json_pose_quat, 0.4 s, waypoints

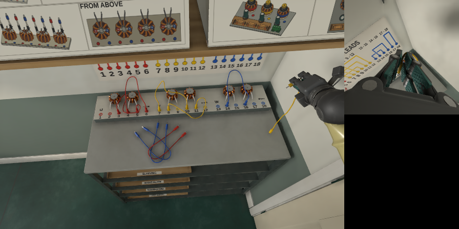R 839 -543 442, 85 2 -52, -34 -74 -58, 10. Base. Camera 302 -233 965, 53 13 -84, 20 -98 -3
{"arm": {"position": [0.839, -0.543, 0.442], "rotation": [0.185, -0.814, 0.312, -0.453], "gripper": 0.010}, "base": [0.000, 0.000, 0.000]}

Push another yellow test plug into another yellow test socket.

{"arm": {"position": [0.839, -0.542, 0.442], "gripper": 0.007}}
